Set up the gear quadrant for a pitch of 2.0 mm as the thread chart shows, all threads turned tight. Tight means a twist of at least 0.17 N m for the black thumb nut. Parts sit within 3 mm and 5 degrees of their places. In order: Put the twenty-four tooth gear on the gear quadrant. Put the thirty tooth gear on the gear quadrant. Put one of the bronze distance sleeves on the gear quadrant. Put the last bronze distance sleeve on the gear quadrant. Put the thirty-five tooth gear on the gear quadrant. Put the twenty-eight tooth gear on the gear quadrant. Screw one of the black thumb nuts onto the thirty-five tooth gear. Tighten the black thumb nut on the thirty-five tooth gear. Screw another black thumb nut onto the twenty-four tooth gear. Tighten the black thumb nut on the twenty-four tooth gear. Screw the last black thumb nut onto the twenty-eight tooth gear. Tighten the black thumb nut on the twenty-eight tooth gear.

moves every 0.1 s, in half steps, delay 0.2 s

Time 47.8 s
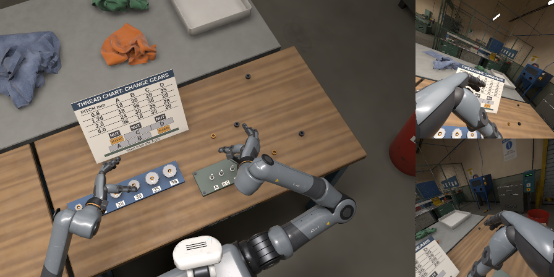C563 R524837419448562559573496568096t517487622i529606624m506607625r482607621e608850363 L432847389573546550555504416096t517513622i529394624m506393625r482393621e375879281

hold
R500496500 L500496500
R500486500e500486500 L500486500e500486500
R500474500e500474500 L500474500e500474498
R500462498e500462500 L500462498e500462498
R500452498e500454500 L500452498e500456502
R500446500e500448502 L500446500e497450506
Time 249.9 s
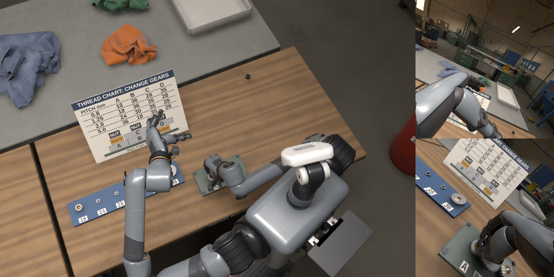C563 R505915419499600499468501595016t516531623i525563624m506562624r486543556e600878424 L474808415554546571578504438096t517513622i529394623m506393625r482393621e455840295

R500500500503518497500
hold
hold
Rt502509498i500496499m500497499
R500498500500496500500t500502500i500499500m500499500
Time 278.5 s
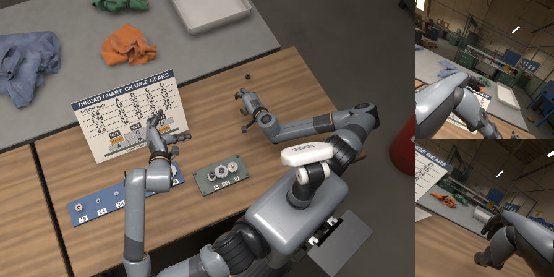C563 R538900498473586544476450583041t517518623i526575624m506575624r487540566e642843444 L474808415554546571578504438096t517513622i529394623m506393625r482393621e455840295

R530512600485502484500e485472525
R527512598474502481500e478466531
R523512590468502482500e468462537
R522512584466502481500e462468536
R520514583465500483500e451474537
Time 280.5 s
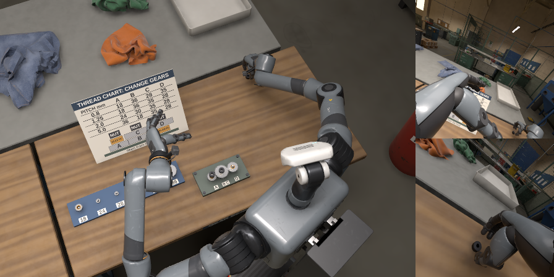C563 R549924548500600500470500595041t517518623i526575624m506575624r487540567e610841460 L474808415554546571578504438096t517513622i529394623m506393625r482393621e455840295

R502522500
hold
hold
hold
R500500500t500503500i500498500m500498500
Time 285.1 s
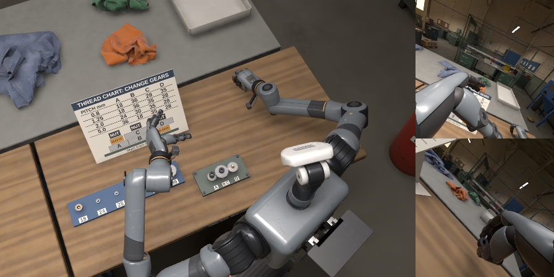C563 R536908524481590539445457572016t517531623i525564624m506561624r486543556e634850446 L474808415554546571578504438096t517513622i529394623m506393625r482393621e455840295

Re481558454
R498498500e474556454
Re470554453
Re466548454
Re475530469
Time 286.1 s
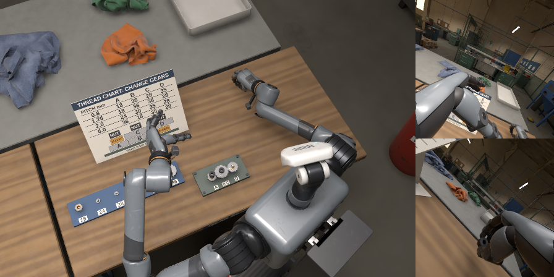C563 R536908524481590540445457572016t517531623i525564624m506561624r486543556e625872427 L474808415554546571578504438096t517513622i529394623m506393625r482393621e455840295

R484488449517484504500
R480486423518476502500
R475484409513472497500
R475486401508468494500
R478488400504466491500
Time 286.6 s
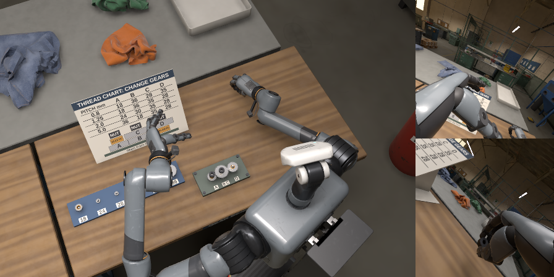C563 R533906515475585546439450561016t517531623i525564624m506561624r486543556e628874420 L474808415554546571578504438096t517513622i529394624m506393625r482393621e455840295

R481492396502466490500
R483496395500466490500
R486498393500464490500
R489500396501464488500
R491504403497466487500
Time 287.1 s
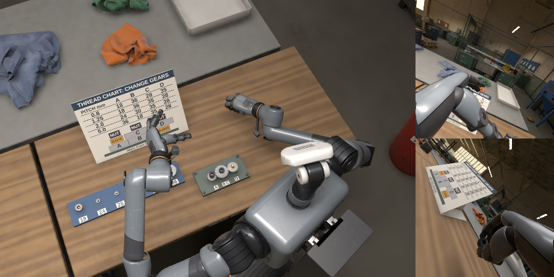C563 R527902484468585541419453534016t517531623i525564624m506561624r486543556e644864420 L474808415554545571578504438096t517513622i529394623m506393625r482393621e455840295

R494506410492468483500
R495506420488470481500
R497504431485474478500
R499506438484476475500
R501508440482476475500
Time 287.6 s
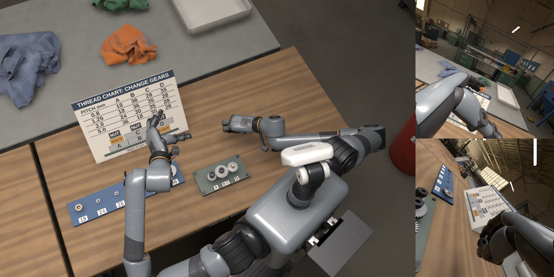C563 R524903460470591528406466510016t517531623i525564624m506561624r486543556e648850433 L474808415554545571578504438096t517513622i529394624m506393625r482393621e455840295

R501508440482474475500
R501508440484474475500
R503512439485474476500
R505516437487474476500
R505518439489474479500
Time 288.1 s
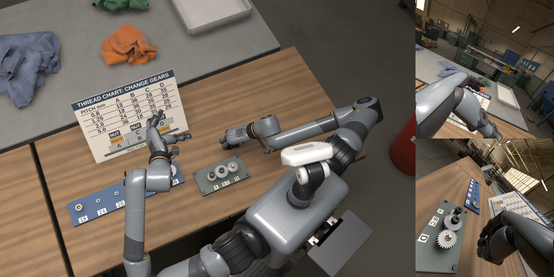C563 R524905444485598511401486493016t517531623i525564624m506561624r486543556e642838447 L474808415554546571578504438096t517513622i529394624m506393625r482393621e455840295

R503520445489476485500
R502514466494484492500
hold
hold
hold
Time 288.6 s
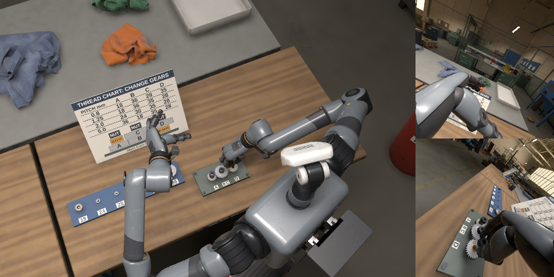C563 R526910429500600501404500472016t517531623i525564624m506561624r486543556e633836453 L474808415554546571578504438096t517513622i529394624m506393625r482393621e455840295

R503504503498500500500
R505510505
R503512503
R502510500t500510497m500494497
R502512500
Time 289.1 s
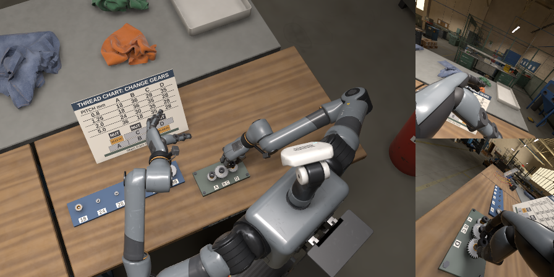C563 R526911430500600500404500472016t517531623i525564624m506561624r486543556e633836453 L474808415554546571578504438096t517513622i529394623m506393625r482393621e455840295

R500516498
R500512498
R500508500
hold
hold
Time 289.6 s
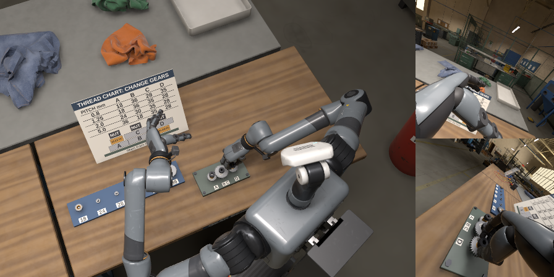C563 R526915430500600500404500472016t516530623i525564624m506561624r486543556e633838453 L474808415554546571578504438096t517513622i529394624m506393625r482393621e455840295

R502500500500512500500
R502500499500526500500
R500500498500544498500
R500500498500562498500
R500500498502578500500t502511498e520580429
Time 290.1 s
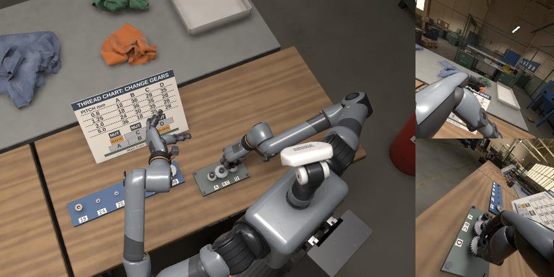C563 R526915430500600499401500485016t516530623i525563624m506561624r486543556e636843448 L474808415554545571578504438096t517513622i529394623m506393625r482393621e455840295

R500500498502586500500
R500500500502590500500
R498500500502592499500
R498500500502590499500
R498500500502590499500e440572419
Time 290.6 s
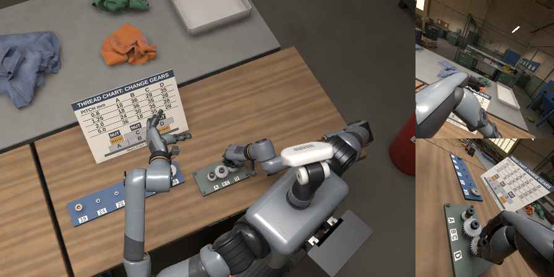C563 R527915430500600499418500557016t516530623i525563624m506561624r486543556e636866426 L474808415554546571578504438096t517513622i529394623m506393625r482393621e455840295

R500500500502590499500
R500498502502592499500t503512497m500495498
R498498501502592499500e412546431
R498498500502584499500e414534431
R498498500500552500500
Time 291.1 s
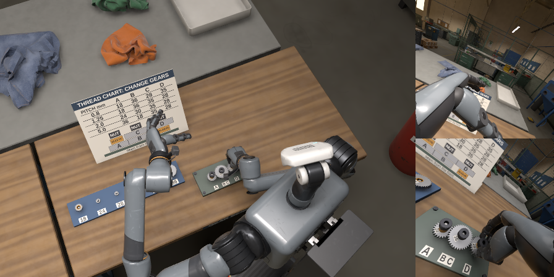C563 R527915429500600499488501599016t516530624i525563624m506561623r486543556e617882405 L474808415554546571578504438096t517513622i529394623m506393625r482393621e455840295

R498498501500520500500
hold
hold
R498500501500496500500t501509498i500496499m500496499e500500492
R498502501500494500500t500503500i500499500m500499500e503500486
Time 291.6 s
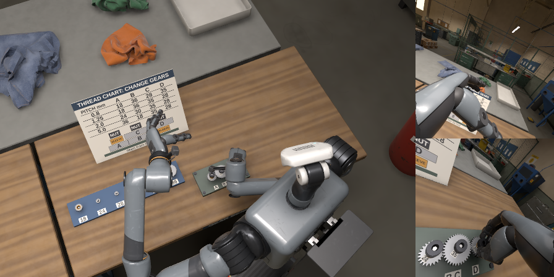C563 R527915429500600500521500598016t517530624i525563624m506561624r486543556e610885398 L474808415554546571578504438096t517513622i529394623m506393625r482393621e455840295

R498500501500488500500t500499500i500501500m500501500e507500487
R498500501500480500500t500499500i500501500
R500498502500460500500t500498500i500502500m500502500
R500498500500438500500t500498500i500503500m500502500
R502496500500416500500t500495499i501505500m500506500r500499502
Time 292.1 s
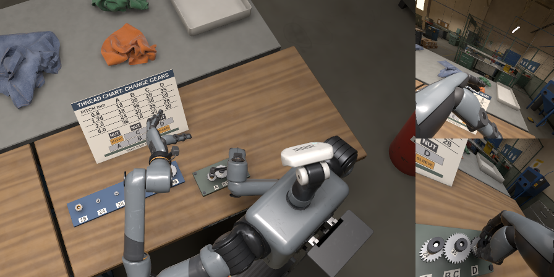C563 R527915429500600500508500600019t516528624i525564624m506563624r486543556e615884398 L474808415554545571578504438096t517513622i529394624m506393625r482393621e455840295

R502496500498400501500t501496499m500506500r500499505
R502496499498394501500r500499505e590434593
R502498499498392501500t501500500r500499506
R502500500498392501500r500499505
R502500500498392501500t500501500r500499504
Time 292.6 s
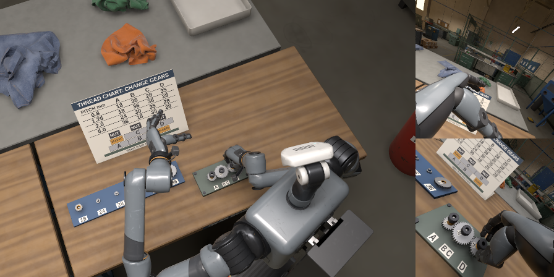C563 R527914429501600500431501572030t517523623i526569624m506569624r487541561e636870420 L474808415554545571578504438096t517513622i529394623m506393625r482393621e455840295

R500498500498392501500e506386623
R500498500498394501500r500500501
R501498504496402501500r500500501
R502498507496410501500
R500498506498410501500
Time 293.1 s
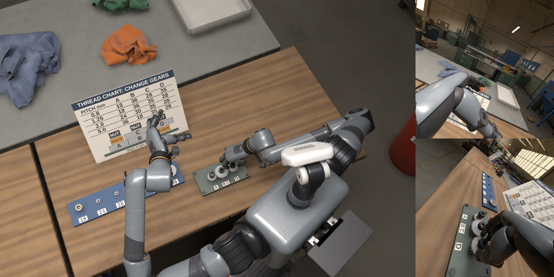C563 R527914429501600501401501489029t517524623i526569624m506569624r487540566e637848444 L474808415554546571578504438096t517513622i529394624m506393625r482393621e455840295

R499500504498408500500e431464546
R498498501496404499500
R498496500496398499500
R498496500498394500500
R498498500498392500500
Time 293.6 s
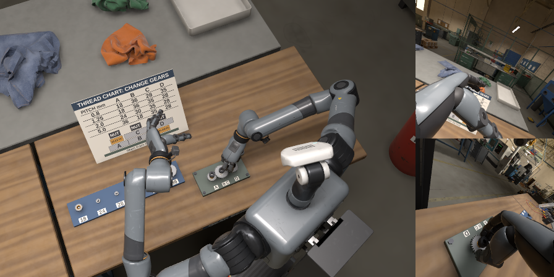C563 R527915430500600501451501413030t517524623i526570624m506569624r487540567e616834461 L474808415554546571578504438096t517513622i529394623m506393625r482393621e455840295

R499498498499392498500
R497498497499392498500
R497498497499392498500e403498498
R498498500500392498500e408484497
R500498500500392500500
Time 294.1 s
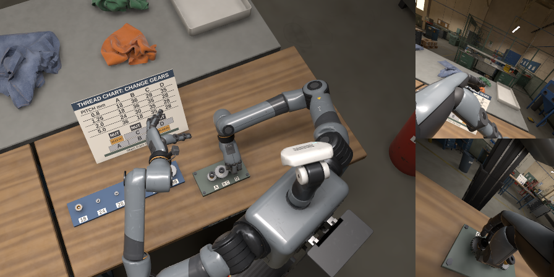C563 R526914430499600499547500412030t517524623i526570624m506569624r487540567e592838462 L474808415554546571578504438096t517513622i529394624m506393625r482393621e455840295

R500498498500392500500
R500498498500390500500e436482490
R499498498502392500500e431452495
R500498500502408499500e445452497
R500498500502450499500
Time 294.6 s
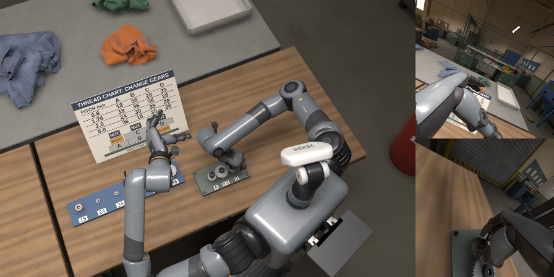C563 R526914429500600499600500492030t517524623i526570624m506569624r487540567e574831461 L474808415554546571578504438096t517513622i529394623m506393625r482393621e455840295

hold
hold
R501500502500500500500
hold
hold
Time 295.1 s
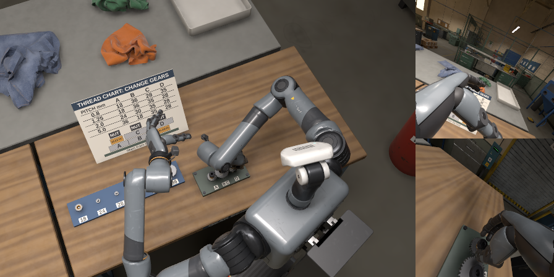C563 R526914429500600500597500524030t517524623i526570624m506569624r487540567e571828460 L474808415554546571578504438096t517513622i529394624m506393625r482393621e455840295

R499500498500502500500t500504500i500497500m500496500
R499500498500504500500t500509500i499492500m500491500
R500500500500506500500t500502500i500500501m500499500
R500500500500506500500t500506499i500498500m500498499r500500498
R500500500500506500500t501510497i500497499m500498498r500500497
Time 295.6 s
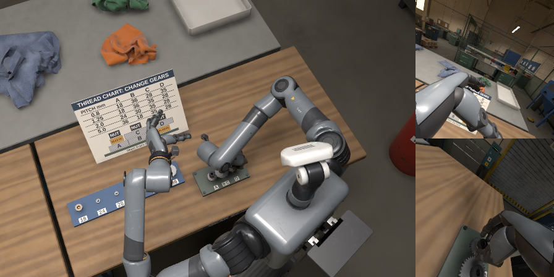C563 R526914429500600500597500523023t517527623i525566624m506566624r487540567e570828460 L474808415554545571578504438096t517513622i529394623m506393625r482393621e455840295

R500500500500508500500t501512497i500495498m500495498r500500497
R502500500500516500500t501511497i500495499m500495499r500500497
R502500500500528500500r500500497
R502500500500546500500r500500497
R502500500500564500500t501511497m500494498r500500497
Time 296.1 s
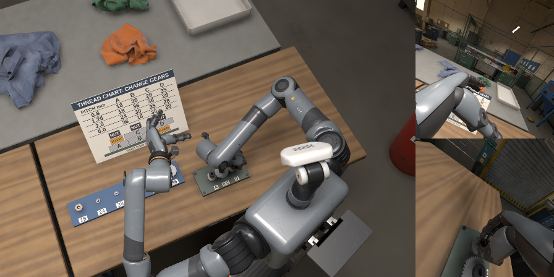C563 R526914429500600500599500511017t517530623i525564624m506564624r487540563e572829460 L474808415554545571578504438096t517513622i529394623m506393625r482393621e455840295

R502500500500582500500i500496499r500500497e532504510
R502500500500596500500
R500502500500604500500r500501498
R500502500500606500500
R500500500500604500500e578496511
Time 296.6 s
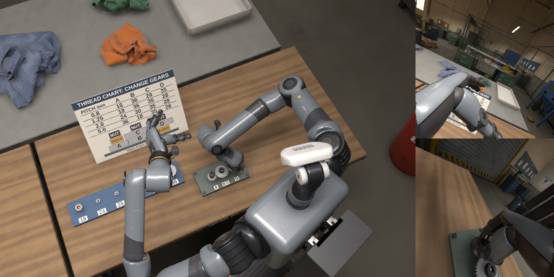C563 R526914429500600500587500451017t517531623i525563624m506564624r487540559e579831462 L474808415554546571578504438096t517513622i529394623m506393625r482393621e455840295

R500500500500604500500r500501499
R500502500500604500500
R500502500502604500500e589484500
R500502500502604500500
R500502500502602500500
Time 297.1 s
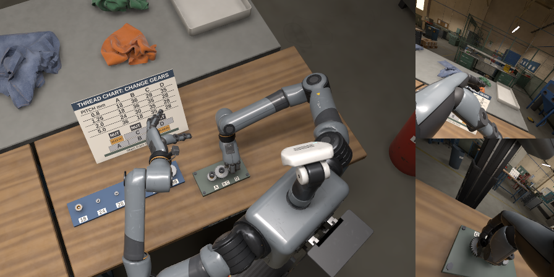C563 R526914429501600500507500400016t517531623i525564624m506564624r487542557e600830465 L474808415554546571578504438096t517513622i529394623m506393625r482393621e455840295

R500502500502594500500
R500502500501586502500e569502478
R498502500500580502500
R498500500500580502500e566548459 L500500502
R499502498502580500500
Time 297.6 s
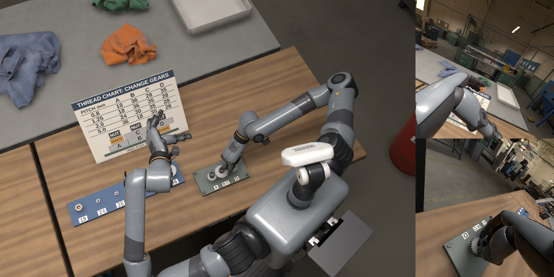C563 R527914429501600500421501439016t517531623i525564624m506563624r487542557e624828460 L474808415554545571578504438096t517513622i529394623m506393625r482393621e455840295

R497502497504588501500
R496502499504598499500
R498500501502604500500
R498500501504606501500
R497502503504608499500
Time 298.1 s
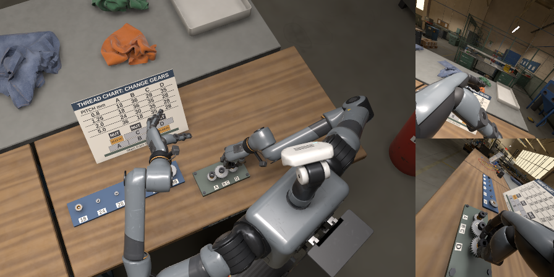C563 R527914429501600499401501517017t517530623i525563624m506563624r487542557e638851442 L474808415554546571578504438096t517513622i529394623m506393625r482393621e455840295

R497500503503608497500e448604404
R497500503503606497500
R497500503505606497500
R499500504503606497500e404566414
R500498502502602499500
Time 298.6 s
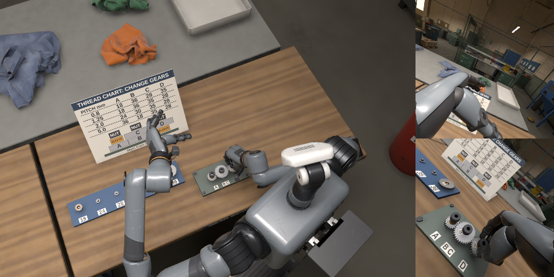C563 R526914429499600499460501592017t517530623i525563624m506563624r487542557e624877416 L474808415554546571578504438096t517513622i529394623m506393625r482393621e455840295

R500498502503570497500e428530434
R500498500501530496500
hold
hold
hold
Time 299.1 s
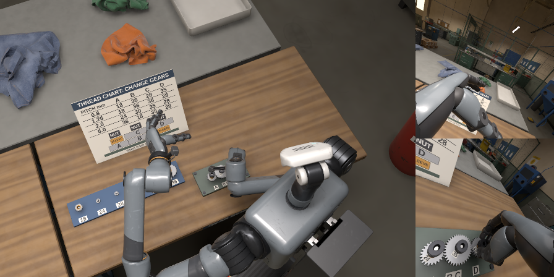C563 R526914429500600500520500598017t516530623i525562624m506563624r487542557e610884403 L474808415554545571578504438096t517513622i529394623m506393625r482393621e455840295

R500500500500498500500t502511497i500498499m500496498r500501500e502502492
R500500500500496500500t501504499i500499499m500498499e503502486
R502500499500490500500t500499500i500501500m500501500r500499500e509500488
R502500499500480500500r500499500e519496497
R502500500500460500500t500498500i500501500m500502500
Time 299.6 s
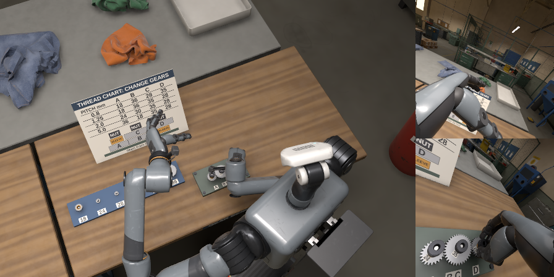C563 R526914429500600500517500598018t516530623i525563624m506564624r486543557e611884401 L474808415554545571578504438096t517513622i529394623m506393625r482393621e455840295

R502500500500438500500t500498500i500502500m500502500
R502500500500416500500t500496500i500504500m500503500
R502500500498400500500i500503500e588446584
R502500499498394501500t500498500i500502500m500502500r500500502
R500500498498394501500i500502500m500502500r500499505e572414601
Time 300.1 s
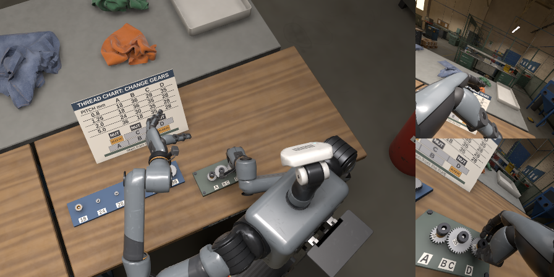C563 R526914429501600500472500596023t516526623i525566624m506566624r487542557e623880409 L474808415554545571578504438096t517513622i529394623m506393625r482393621e455840295

R500500500498394501500m500502501r500498506
R500500500498392501500t500499501i500502501r500499506
R502500500498392501500r500500505
R502500500496394501500
R501498504496402501500r500500502
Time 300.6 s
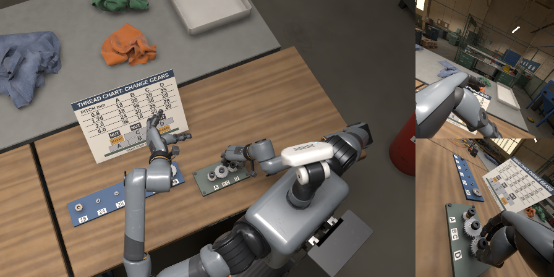C563 R526915429501600501404501530029t516524623i526569624m506570625r487540563e638857435 L474808415554545571578504438096t517513622i529394623m506393625r482393621e455840295

R500498506498412501500
R500498506498414501500
R501498504498412500500
R500498502498410500500m500501500
R498498500496402499500
